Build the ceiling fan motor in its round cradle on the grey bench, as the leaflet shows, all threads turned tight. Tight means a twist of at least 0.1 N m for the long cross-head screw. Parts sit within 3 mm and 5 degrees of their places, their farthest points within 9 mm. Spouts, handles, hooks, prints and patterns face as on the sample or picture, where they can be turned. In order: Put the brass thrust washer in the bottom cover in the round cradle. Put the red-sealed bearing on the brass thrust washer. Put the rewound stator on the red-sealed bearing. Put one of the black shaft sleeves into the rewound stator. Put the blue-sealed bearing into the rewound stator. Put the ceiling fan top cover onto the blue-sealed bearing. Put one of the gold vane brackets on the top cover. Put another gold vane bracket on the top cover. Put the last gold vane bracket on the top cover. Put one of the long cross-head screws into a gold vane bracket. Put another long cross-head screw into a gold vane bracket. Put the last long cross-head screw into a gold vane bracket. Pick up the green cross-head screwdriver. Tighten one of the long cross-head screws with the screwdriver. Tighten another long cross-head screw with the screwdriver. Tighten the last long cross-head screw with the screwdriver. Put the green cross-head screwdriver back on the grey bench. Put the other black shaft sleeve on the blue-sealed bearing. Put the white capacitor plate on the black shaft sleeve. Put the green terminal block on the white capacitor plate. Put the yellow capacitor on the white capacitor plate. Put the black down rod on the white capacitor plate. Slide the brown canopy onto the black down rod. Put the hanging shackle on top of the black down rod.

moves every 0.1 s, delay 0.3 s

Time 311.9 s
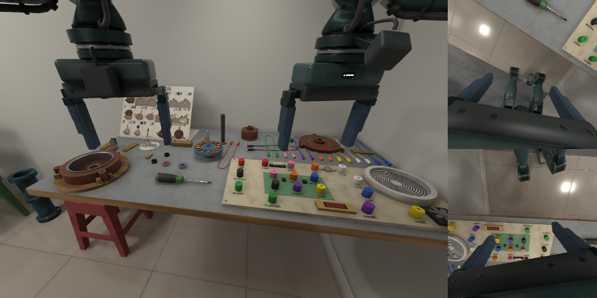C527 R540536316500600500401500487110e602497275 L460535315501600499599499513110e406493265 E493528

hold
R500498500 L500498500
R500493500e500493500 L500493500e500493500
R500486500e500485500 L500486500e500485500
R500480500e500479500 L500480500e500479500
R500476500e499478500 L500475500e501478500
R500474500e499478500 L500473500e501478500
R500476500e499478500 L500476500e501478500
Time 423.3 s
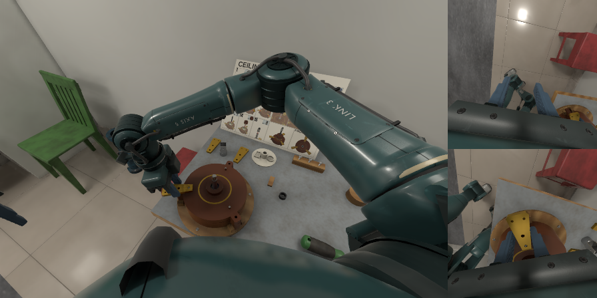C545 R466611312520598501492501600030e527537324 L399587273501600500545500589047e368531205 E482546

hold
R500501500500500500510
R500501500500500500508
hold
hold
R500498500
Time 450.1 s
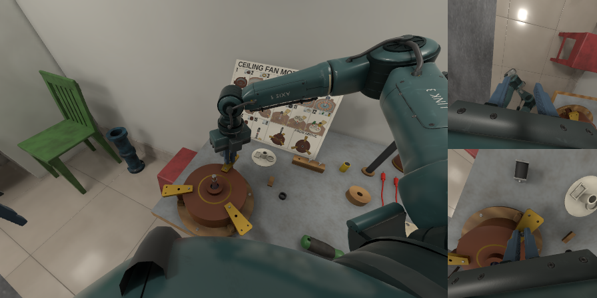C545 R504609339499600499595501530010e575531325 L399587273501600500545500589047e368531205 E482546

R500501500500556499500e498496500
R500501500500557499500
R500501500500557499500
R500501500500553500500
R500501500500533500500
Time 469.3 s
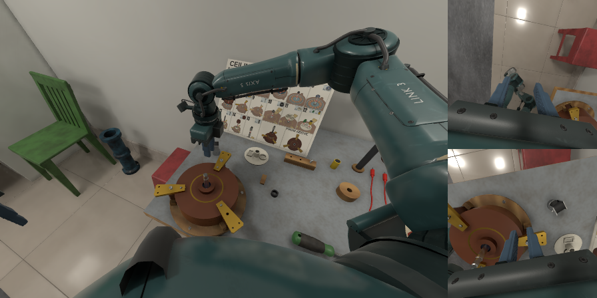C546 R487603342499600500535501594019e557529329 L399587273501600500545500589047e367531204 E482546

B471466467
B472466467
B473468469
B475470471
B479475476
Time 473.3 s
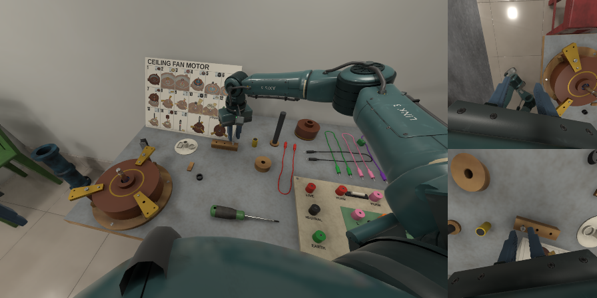C545 R509615372499600500405499469022e568541328 L399587273501600500545500589047e368531205 E482546

R500501500
R500506500
R499512500e496503501
R499512500e497502500
R499508500501500500500
R500505500
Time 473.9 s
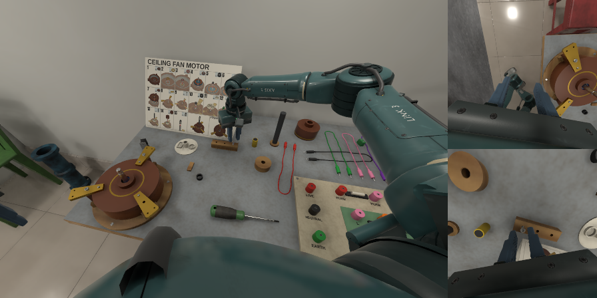C545 R509617372499600500405499469022e568542328 L399587273501600500545500589047e368531205 E482546

hold
hold
R500500500500499500479
hold
R500500500500500500500
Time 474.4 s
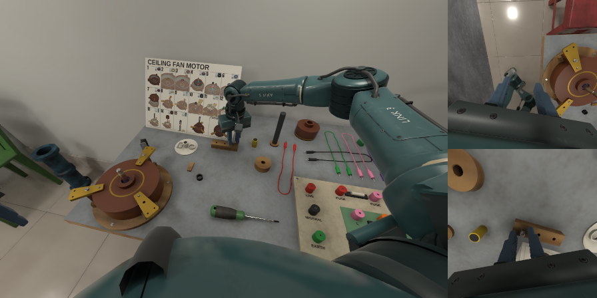C545 R509621372499600500405499469022e567544328 L399587273501600500545500589047e368531205 E482546

hold
hold
hold
R500492500
R500483500
R498475498
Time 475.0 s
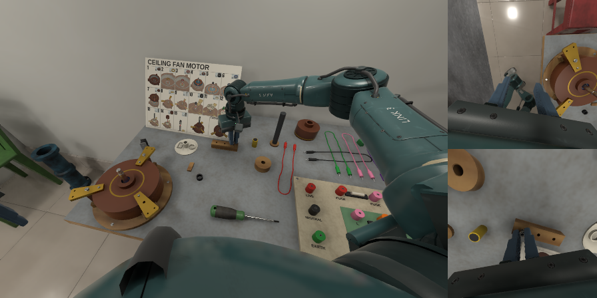C545 R509620372499600500405499468010e567544328 L399587273501600500545500589047e368531205 E482546

R494474493500499500500
R485478484500498500500
R475484474500497500500
R468488466500496500500
R465490462500496500500
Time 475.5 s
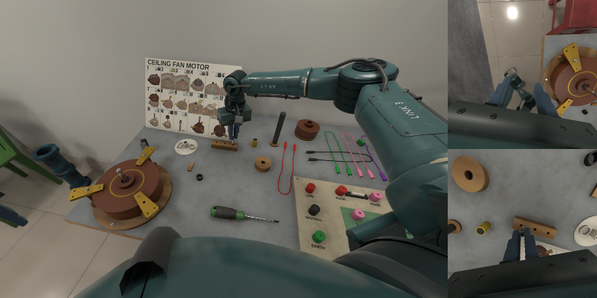C545 R508612371499600501405499468010e568539328 L399587273501600500545500589047e368531205 E482546

R464491461500496500500
R464492461500496500500e477492502
R464492462499496500500e475490501
R464492462499496500500
R464491461500496500500
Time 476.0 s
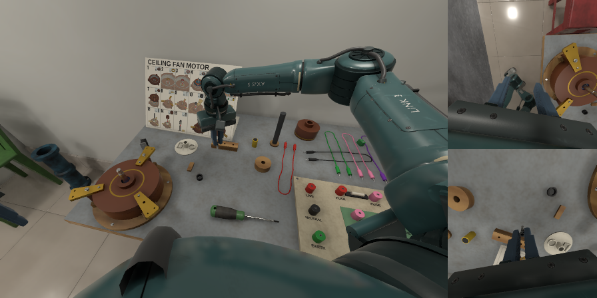C545 R492605354499600501408499462010e562535328 L399587273501600500545500589047e368531205 E482546

R464492461500496500500
R464491461500496500500
R464491462500496500500
R464491462500495500500
R464492462500495500500
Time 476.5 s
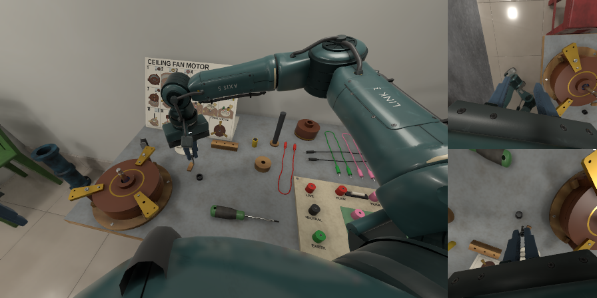C545 R473600333499600501411500455010e547531328 L399587273501600500545500589047e368531205 E482546

R465492462500496500500
R466493464499497501500
R472500470499497501500
R480508478500497500500
R489513488
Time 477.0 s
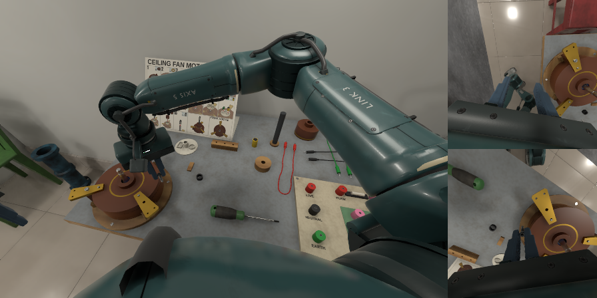C545 R452595310500600501415500448010e524529323 L399587273501600500545500589047e368531205 E482546

R495513496
R499509499
hold
hold
hold
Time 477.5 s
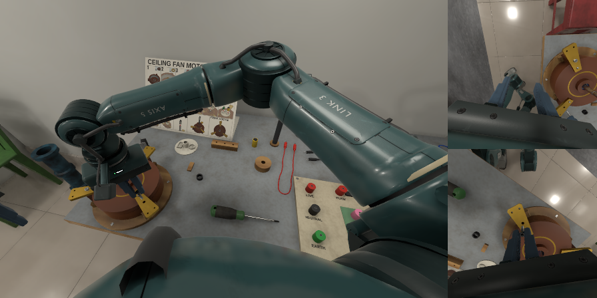C545 R444599302499600500416500445010e517532320 L399587273501600500545500589047e368531205 E482546

R500503501499500500500
R500507501
R501510500499500500500
R500510500
R500509500e498500499
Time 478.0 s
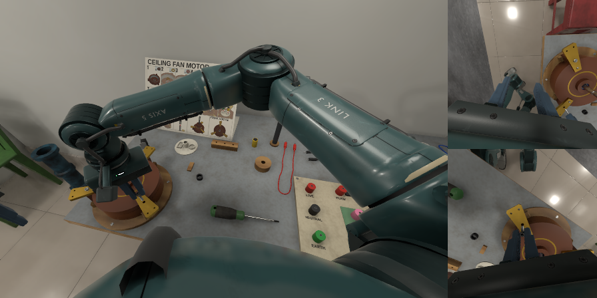C545 R444601302499600499416499445010e517533320 L399587273501600500545500589047e368531205 E482546

R500508500e498500499
hold
hold
hold
R500505500
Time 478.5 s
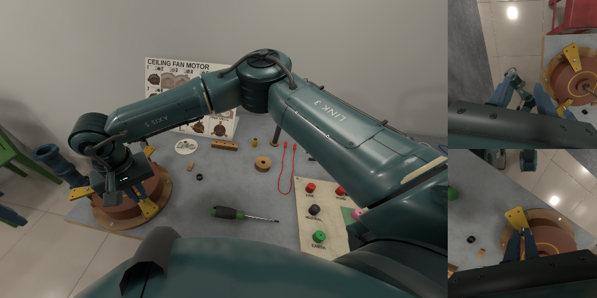C545 R444605302499600499416499445010e517534320 L399587273501600500545500589047e368531205 E482546

R500510500
R500512500
R500509501
R500505500
hold
hold
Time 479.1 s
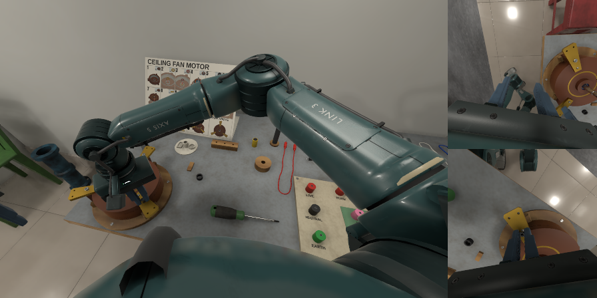C545 R444608302499600499416499445010e517536320 L399587273501600500545500589047e368531205 E482546

R500502500500522500500
R500502500500544500500
R500502500500553500500
R500502500500555500500
R499502500500555500500
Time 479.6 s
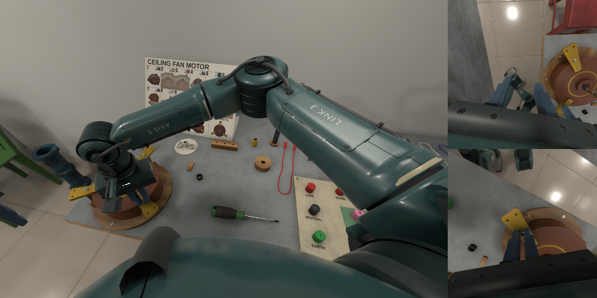C545 R444609302499600499407499463010e516537320 L399587273501600500545500589047e368531205 E482546

R499502500500555500500
R499502500500555500500
R499502500500555500500
R499502500500555500500e497493498
R499502500500555500500
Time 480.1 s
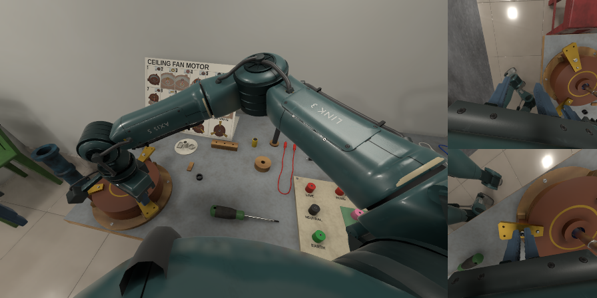C545 R444609302499600499424500565010e516535320 L399587273501600500545500589047e368531205 E482546

R499502500500555500500
R498502500500555500500
R498502501500555500500
R498502501500555500500
R499502501501555500500
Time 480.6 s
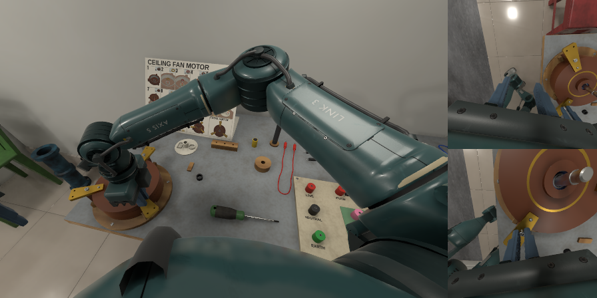C545 R444610302499600498512502599010e515532319 L398587273501600500545500589047e368531205 E482546

R499502501501555500500
R499502501501555500500
R499502502500555500500
R499502502500556500500
R499502502501555499500e496490495
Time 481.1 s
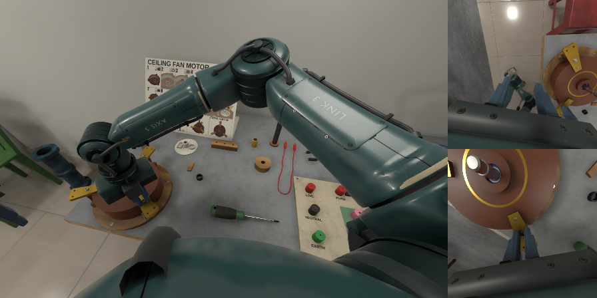C545 R444610302499600499584502554010e515530318 L399587273501600500545500589047e368531205 E482546

R500502502501555499500
R500502502501555500500
R500502502501556500500
R500502502500552500500
R500501502500533500500
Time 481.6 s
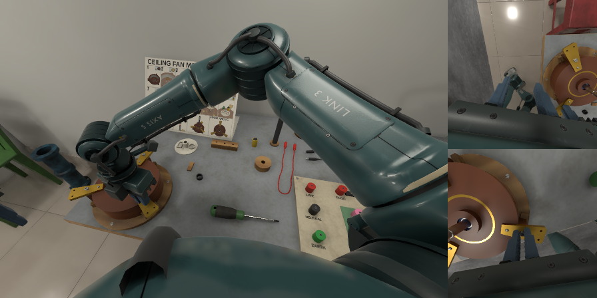C545 R444609302499600499591500459010e514526317 L399587273501600500545500589047e368531205 E482546

hold
R500501502501503499500
hold
hold
R500501502500500500510
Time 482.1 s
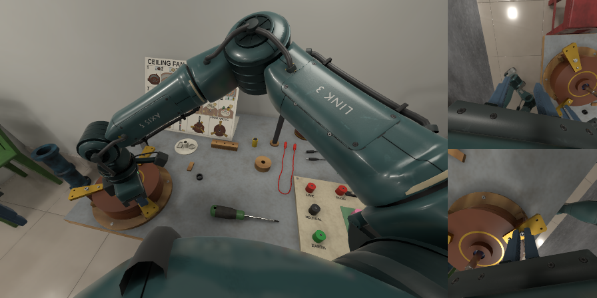C545 R444609302499600498553499415010e513523315 L399587273501600500545500589047e368531205 E482546

R500501502500500500509
hold
hold
hold
R500496499
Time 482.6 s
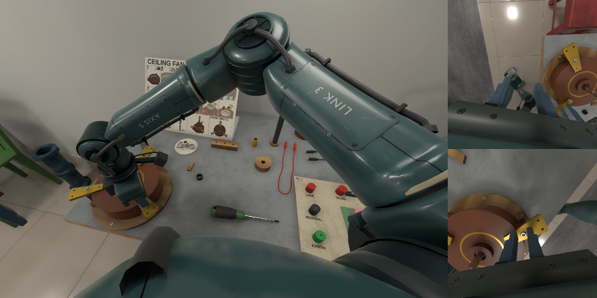C545 R444610303499600499553499415019e512523315 L399587273501600500545500589047e368531205 E482546

R500493499
R500492499
R500494500500497500500
R499496500500480500500
R500499500500462500500
R500501500500454500500
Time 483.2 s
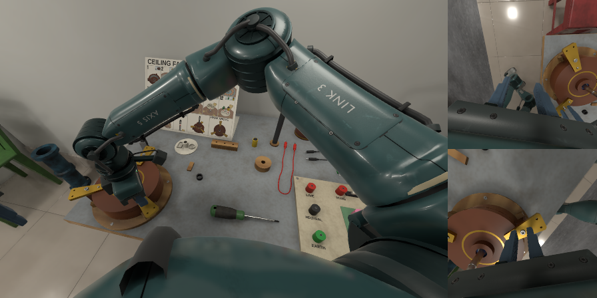C545 R444608302499600499553499415019e513521315 L399587273501600500545500589047e368531205 E482546

R500500500500452500500
R500500500499452500500
R500500500499451500500
R500500500500451501500
R500499500500454501528
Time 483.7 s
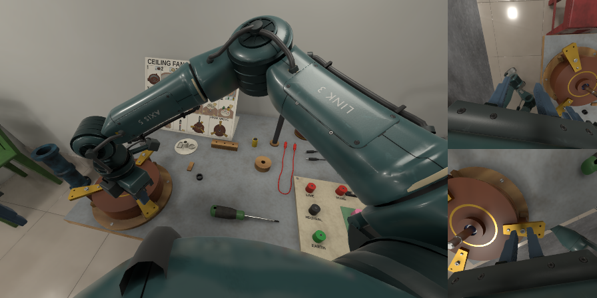C545 R444607302499600499592500461019e514524316 L399587273501600500545500589047e368531205 E482546

R503493500500470500500
R508488500500485500500
R519487499501489501500
R529491499501486501500
R535497499501484500500
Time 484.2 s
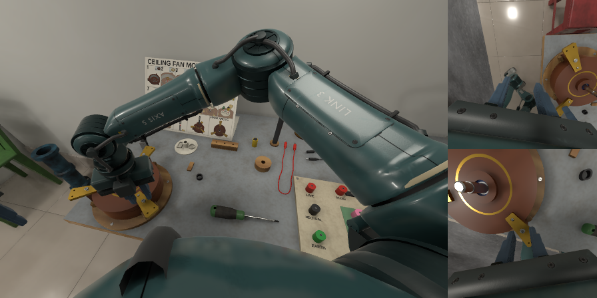C545 R445605302499600499593501538032e516527318 L399587273501600500545500589047e368531205 E482546

R536502499501482500500
R536505499501482501500e529494508
R536507499501482501500
R537507499501482501500
R537507499501482501500
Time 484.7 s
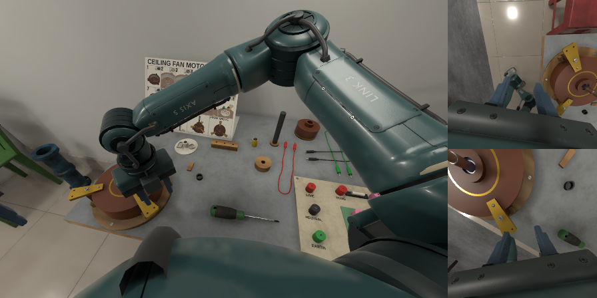C545 R459602302498600501579501561047e529522323 L399587273501600500545500589047e368531205 E482546

R536507499501482501500
R536507499501482501500
R536506499500482501500
R536506499500482500500
R536507499500483501500
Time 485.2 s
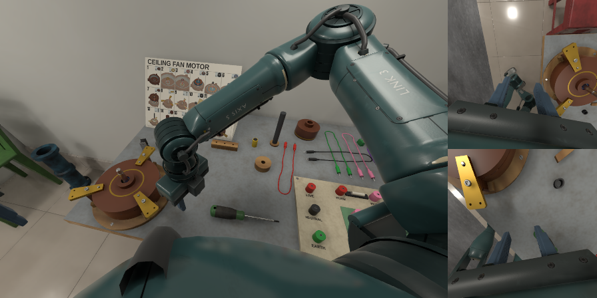C545 R478606302494600502555501584047e546521326 L399587273501600500545500589047e368531205 E482546

R535508499501483501500e536501496
R531513499500485501500e529504495
R524517499500488500500
R514518499500493500500
R505515499
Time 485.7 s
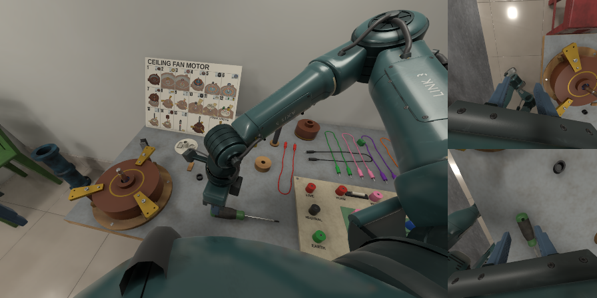C545 R497609302492600501525501597047e566523326 L399587273501600500545500589047e368531205 E482546

R501508500
hold
hold
R499507500
R498515500
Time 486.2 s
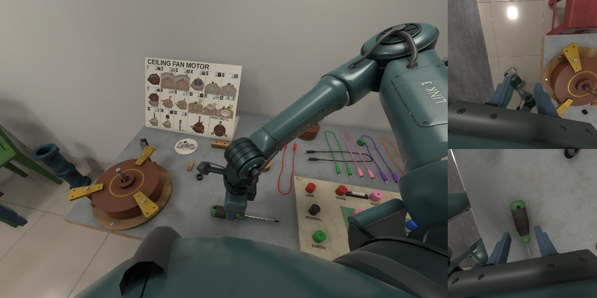C545 R504617301491600501513501599047e572527325 L399587273501600500545500589047e368531205 E482546

R498521500
R498523501
R499518500
R499511500
R499505500
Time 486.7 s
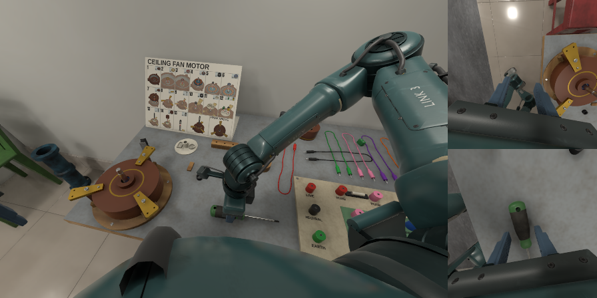C545 R504622301491600501514501599047e570531326 L399587273501600500545500589047e368531205 E482546

hold
hold
R500500500500500500460
R500500500500500500460
R500500500500500500460
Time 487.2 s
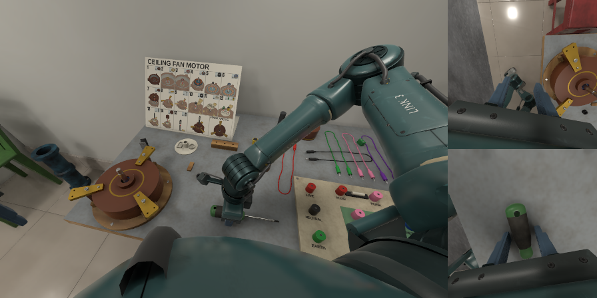C545 R503628301491600501514501599047e568535327 L399587273501600500545500589047e368531205 E482546

R500500500500500500465
hold
hold
hold
hold
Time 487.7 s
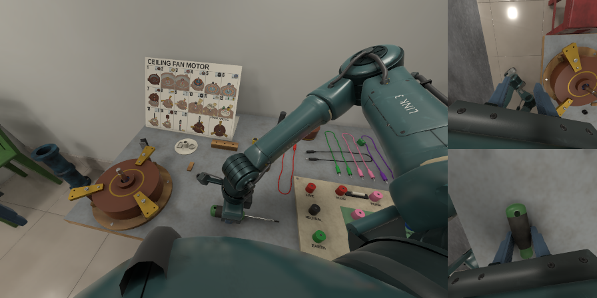C545 R503628301491600501514501599033e568535327 L399587273501600500545500589047e368531205 E482546

R500491501e500490499
R499482503500500501500
R493476513501498506500
R486474523501495511500
R481473531501494515500
R478475534501493517500
R477476534501493517500e521498492
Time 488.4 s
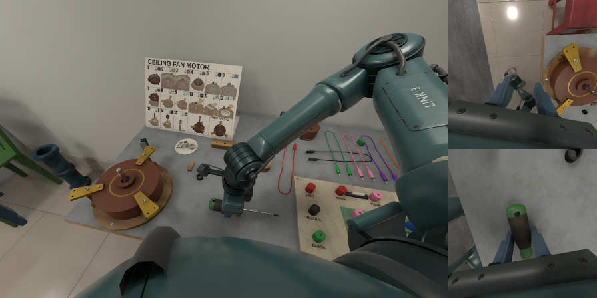C545 R501620305485599501512500599033e571530326 L399587273501600500545500589047e368531205 E482546

R476476532501493518500e517500493
R475475529501493518500
R473475527500493518500
R473475526499493518500
R472475524499493518500
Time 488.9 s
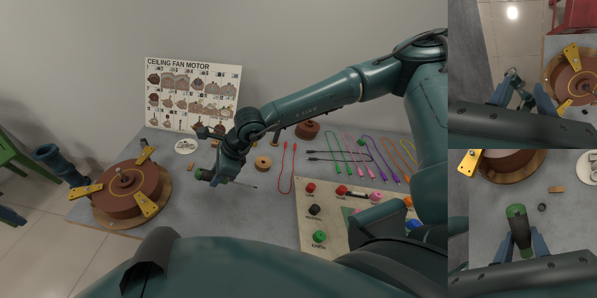C545 R490607322456590499499500600033e583528322 L399586273501600500545500589047e368531205 E482546

R471475521499493517500
R469474519499493517500 L501499501
R468474517498493518500 L504494508500497500500
R468474515497492518500 L508487518500493500500
R467474513497492518500 L514478530500488500500e502476535
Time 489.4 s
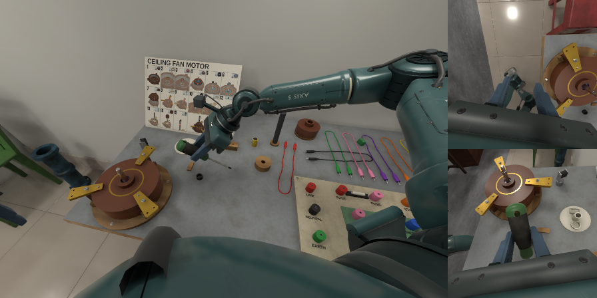C545 R475593335431572490486500599033e585535322 L399586273501600500545500589047e368531205 E482546

R466474512496493517500 L517472538500485500500e506470544
R465474510496493517500 L519470542500484500500
R464474507495493517500 L519469542500484500500
R463473505495493517500 L520469542500484500500
R463473504495493517500 L520468542501483500500
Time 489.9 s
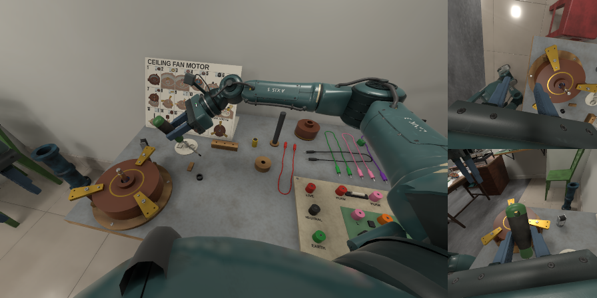C545 R457580342414546476474500596033e576549325 L405577287500600500528500596047e369522219 E482546

R463473503494493517500 L519469542501483500500
R462475501494494516500 L519469542500484500500e528477537
R465482500494494514500 L520471543500484500500e532478537
R472492500495495511500 L520473544501483500500
R484503500497498507500 L521479546501483500500
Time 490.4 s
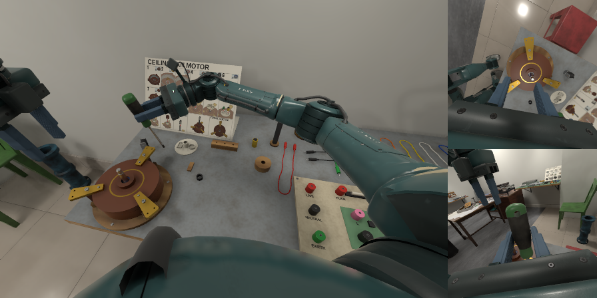C545 R438566345409515461461500592033e555560326 L415560310500600500498500600047e379508241 E482546

R493510500 L522485548500484500500
R499509501499500501500 L522492547500485500500
L520497543501486500500
L513500532501489500500
L508500520501493500500
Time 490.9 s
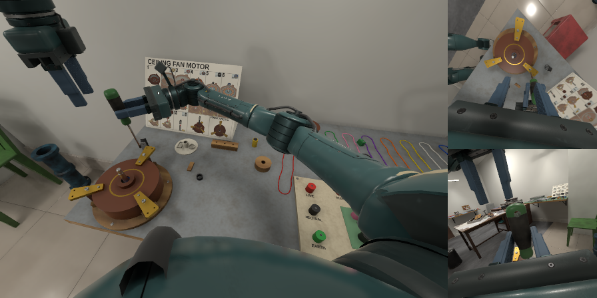C545 R428565345410499456456500590033e538565323 L426549334500600499468501595047e398500262 E482546

L503500509
hold
hold
hold
hold
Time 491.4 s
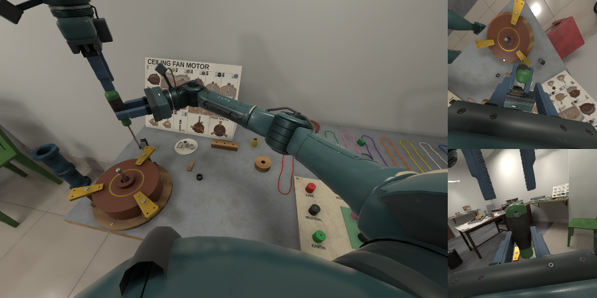C545 R428566345410499456456500590033e537566323 L431548346500600499455501589047e412503275 E482546

L498508499501500500500
L496517498501500499500
L497526498
L499528499e492506499
L500523500
L500515500
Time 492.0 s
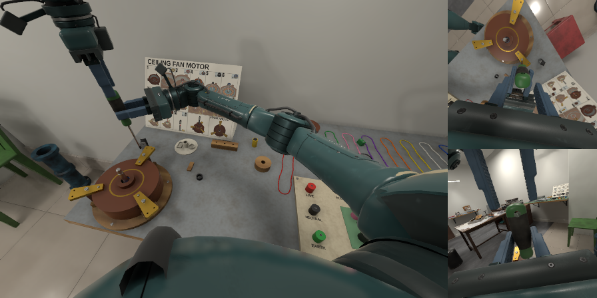C545 R428566345410499456456500590033e537566323 L430553345501600500455500589047e409504274 E482546

L500508500
hold
hold
L500499500501500500460
L500499500501500500460
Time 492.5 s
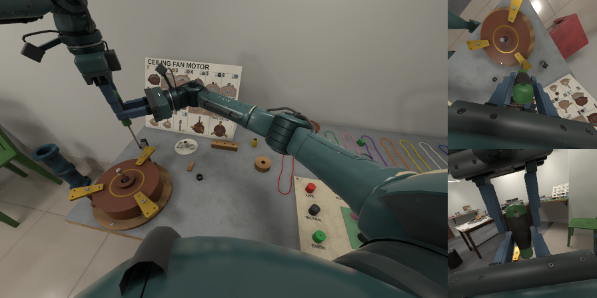C545 R428566345410499456456500590033e537566323 L430562345501600500455500589047e407507274 E482546

L500500500500500500460
L500500500500500500466
hold
hold
R500500500500500500516
hold
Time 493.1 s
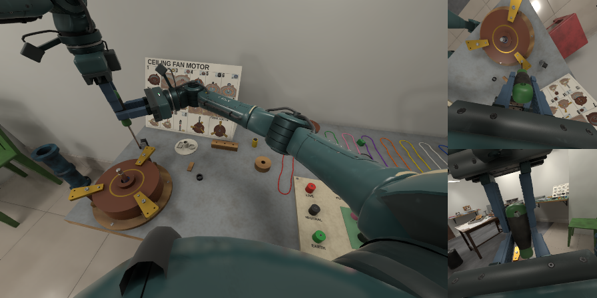C545 R428566345410499456456500590033e537566323 L430562345501600501455499589032e406507273 E482546

hold
hold
hold
hold
R505500502
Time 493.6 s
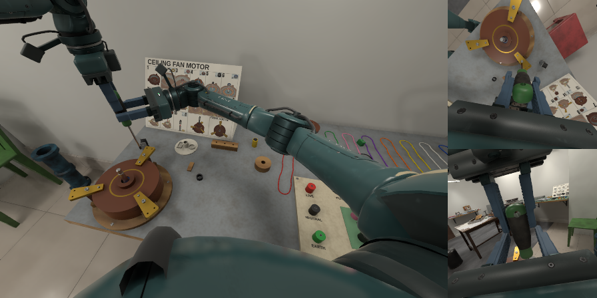C545 R428566345410499456456500590049e537566323 L430562345501600501455500589032e406507273 E482546

R513500506
R525500513
R537500519
R542500521 L501502500499498500500
R540500520 L501508500499494501500
R532500517 L501511500499491501500
R522500511 L501511500499492501500
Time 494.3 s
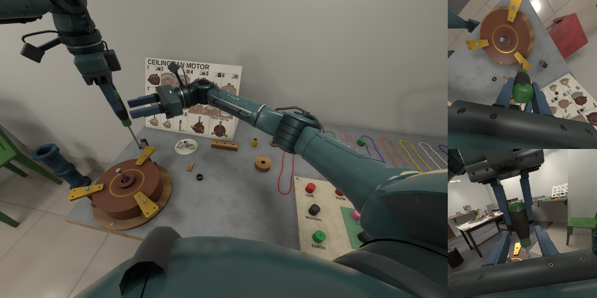C545 R438566349410499456456500590049e544566324 L430562345501600501455500589032e406507273 E482546

R512500505 L501507500499482500500
R504500502 L500503500500463500500
L500500500500449500500
L500500500500445500500e507491499
R500500500 L500500500500444500500
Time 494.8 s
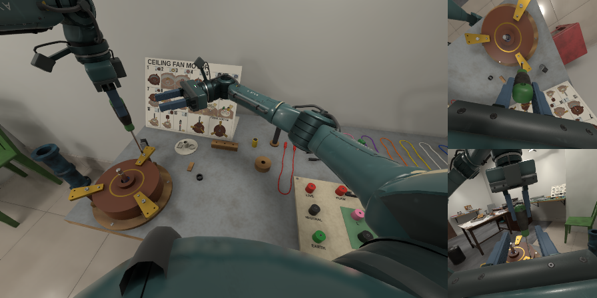C545 R453566357410499456456500590049e552566325 L431567345500600499440501580032e407508275 E482546

L500499500501444501500
L500499500500443501500e503497499
L500499500500443500500
L500500500500443500500e499502500
L500500500501444500500
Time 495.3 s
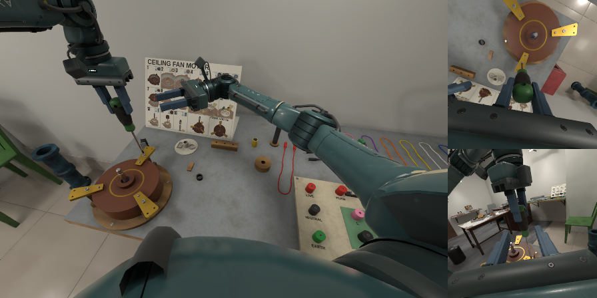C545 R453566357410499456456500590049e552565325 L431567345500600499400500495032e410504274 E482546

L500500500500444500500e498502500
L500499500500444500500
L500500500500443500500e501500500
Re502497501 L500500500500443500500e500500500
L500500500500443500500
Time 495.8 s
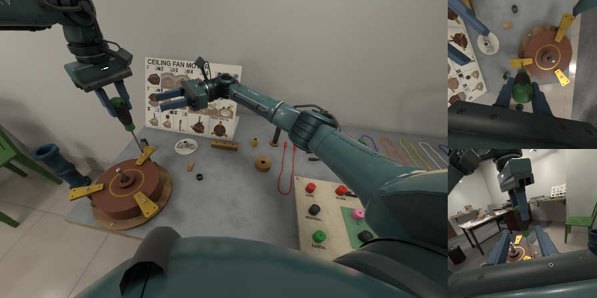C545 R453566357410499456456500590049e552565325 L431567345500600499452499412032e410504274 E482546

L500500500500444500500
L500500500500456500500
L500499500500478501500
hold
L500500500500499500500
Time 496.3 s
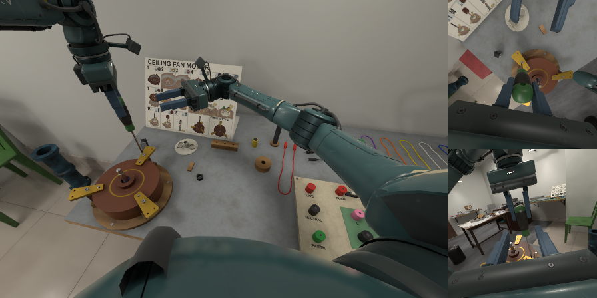C545 R453566357410499456456500590049e552564325 L431567345500600499551499414032e411503274 E482546

hold
hold
L501502500
L502505499
L502506499501500500500
